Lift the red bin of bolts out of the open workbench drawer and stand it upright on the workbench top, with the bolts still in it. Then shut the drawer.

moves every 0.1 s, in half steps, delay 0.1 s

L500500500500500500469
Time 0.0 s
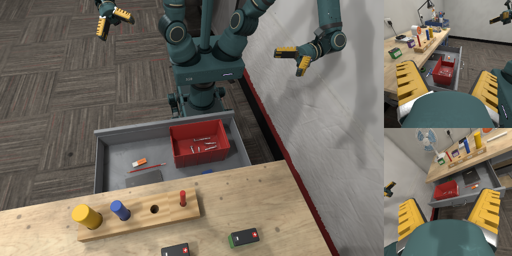C554 R432610438543534416412537470087e479550505 L585620408409517461463510592087e607562491

L494504498502498500500
L486512496508492500500
L468528493516484498500
L452544489524476495500
L436558488532468495500
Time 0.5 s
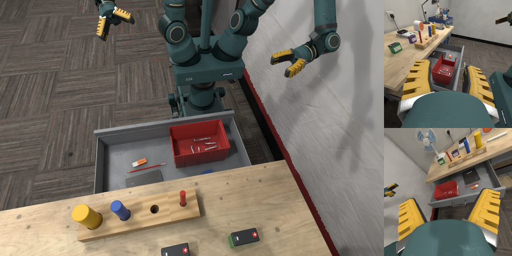C554 R432610438543534416412537470087e479550505 L580624407413521456456504590057e607561492

L432566484536464495500
L430570482536462493500
L429576480538460493500
L431576480538460493500
L437574480538462493500
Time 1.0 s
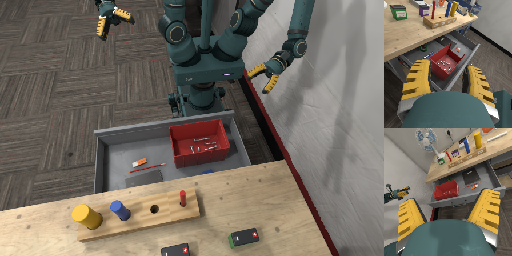C554 R432610438543534416412537470087e479550505 L563642402431540440430481568057e603560489

L437578478538462493500
L437580478538460495500
L437580476538460495500
L439580476538462493500
L443578475538464493500e384510431
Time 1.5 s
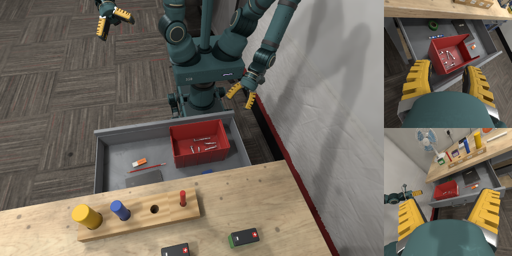C554 R432610438543534416412537470087e479550505 L547662396454564438411466532057e594562474

L449572475534464493500e372512441
L459556479526470493500e393514459
L472538487518480496500e427514474
L486520492510490498500e460508487
Le482502494
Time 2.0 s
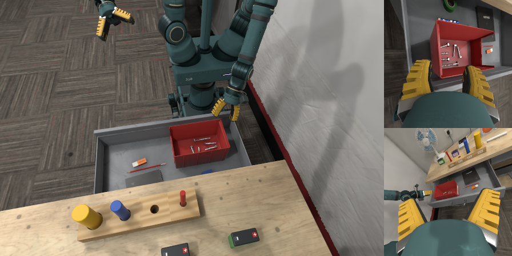C554 R432610438543534416412537470087e479550505 L536677391471579447406466501057e569566459

L500500498500498500500
hold
hold
L500506494
L502518488
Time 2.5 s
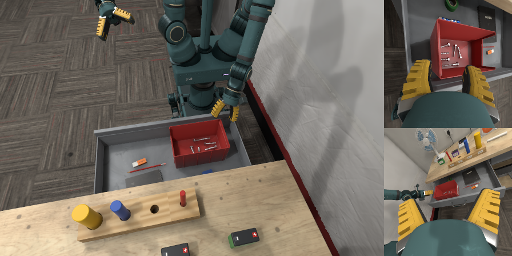C554 R432610438543534416412537470087e479550505 L536677391471580447406466500057e566566459

L505538476e479528469
L509560466e469544451
L507566460
L507560462
L507548472
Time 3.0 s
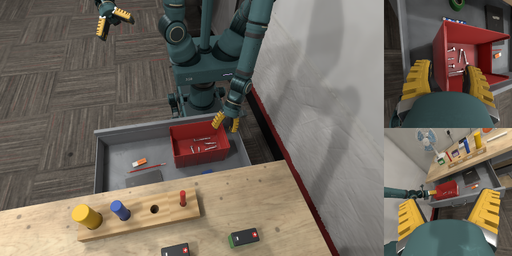C554 R432610438543534416412537470087e479550505 L538689383471580447406466500057e562575449

L506534482
L502518490498502500500
hold
hold
hold
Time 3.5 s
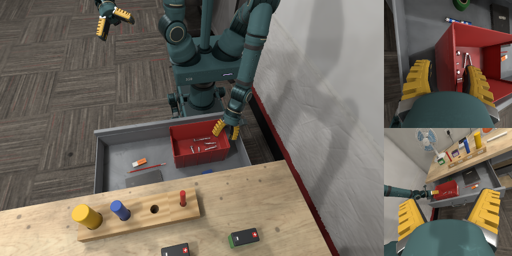C554 R432610438543534416412537470087e479550505 L539696379471579447406466501057e561581443

R500500500500500500460 L500500500500500500460
R500500500500500500460 L500500500500500500460
R500500500500500500460 L500500500500500500460
hold
R500500500500500500460
R500500500500500500461 L500500500500500500460
L500500500500500500480
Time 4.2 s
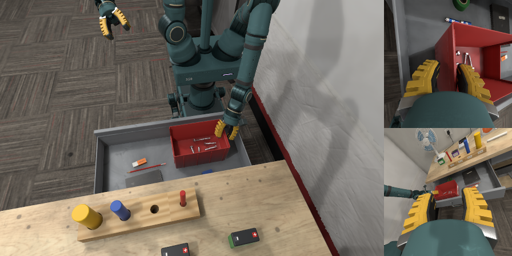C554 R432610438543534416412537470049e479550505 L539695379471579447406466501021e561581443

hold
hold
hold
hold
hold
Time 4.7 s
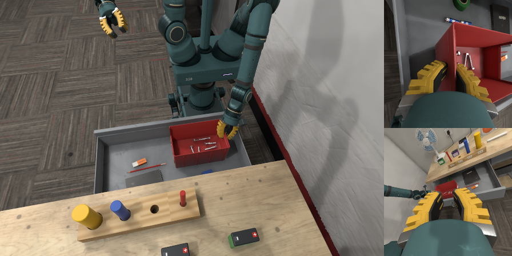C554 R432610438543534416412537470022e479550505 L539696379471580447406466501003e561581443

R500502498 L500498500
R498510494502500502500 L500490500500498502500
R494524490502502504500 L500478500
R487544480504502506500 L500456498500496504500
R483564472506504508500 L504436496498496506500
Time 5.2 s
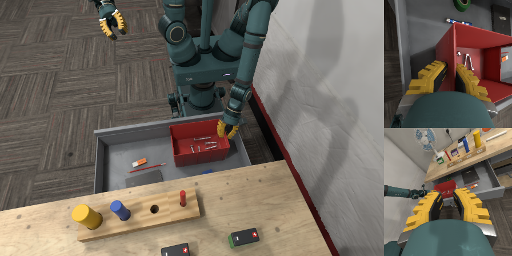C554 R432613437542535417412536470022e477550504 L539694379473580447405468499003e560580444

R479578465508504510500 L514412492498496506500
R479588463510506512500 L524400487498494506500
R481592460510506514500 L534394483
R483594460510506514500 L537396477
R485592460510506512500 L541402473
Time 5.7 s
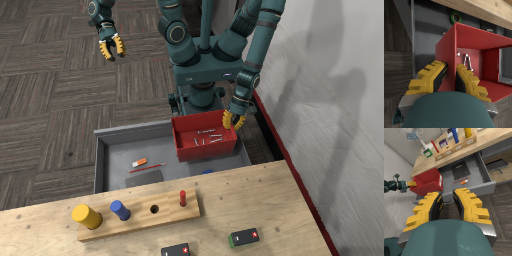C554 R427633428536545418408530476022e461551497 L543673377474580446406467496003e575570455

R487594458512506512500 L547404465
R487594460512506514500 L549414451e582518516
R489594460510506514500 L550430435
R491594460510506514500 L550454421
R493594460510506514500 L552472411
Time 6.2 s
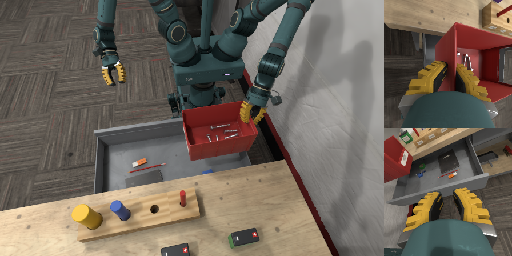C554 R424657417527555421404521482022e442557485 L555651366474580446406467496003e598572461

R497594462510506514500 L550486405e535568445
R499594462510506514500 L545494403e526574441
R499594462510506514500 L545498403
R501596462510506514500e444564437 L545498401
R503596462510506512500 L543502401
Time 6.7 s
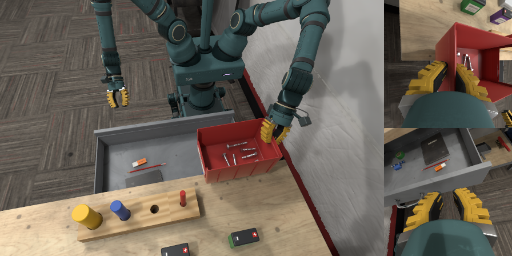C554 R423682407517565426401511488022e426570469 L568647342474580446406467496003e605589447

R505592462510506512500 L539510403e478600433
R509586466508506512500 L532520417e468600437
R507574472508504512500 L524530433
R506552482506504508500 L513524456
R502528490 L503514476
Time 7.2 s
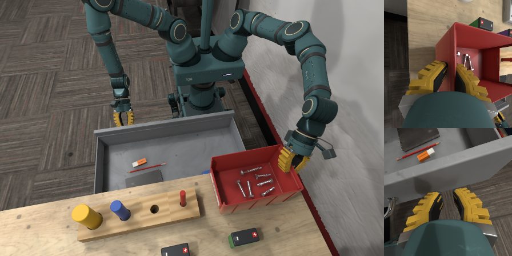C554 R425705398507572431400502493022e418588451 L578653320474580446406466496003e597613431

R500512496500502502500 L500502492
R500504500500500502500 L500498498
hold
L498496500498498506500
R500498500 L498496502
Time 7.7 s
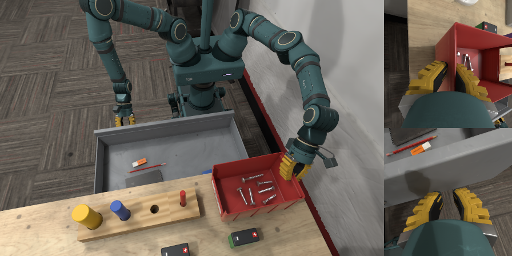C554 R425709396504573432400500493022e419591447 L579655317474580446406466496003e593618428

L500496502498500506500
hold
hold
hold
L500500502
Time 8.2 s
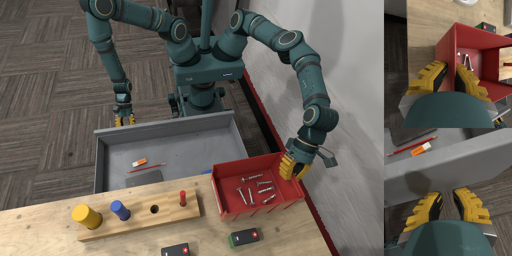C554 R425709396504573432400500493022e419591447 L579655317473579445406465496003e594618428

L500506502
L500508500
L500508500
L500508502
L500510502
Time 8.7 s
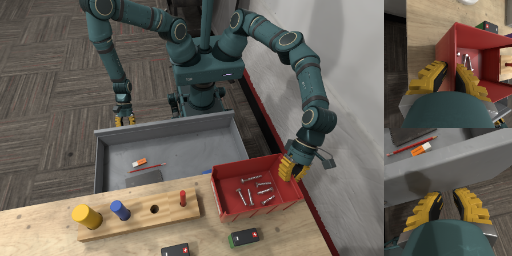C554 R425709396504573432400500493022e419591447 L579657316473579445406465496003e595619428

L500496500
hold
hold
hold
hold
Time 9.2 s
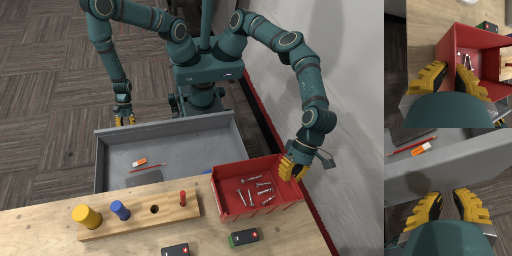C554 R425709396504573432400500493022e419591447 L579657317473579445406465496003e595619428

hold
R502500494 L498500502500500500540
R502500488498500500500 L500500502500500500540
R504500482496500500500 L500500500500500502540
R503500478494500500500 L500500500500500504540
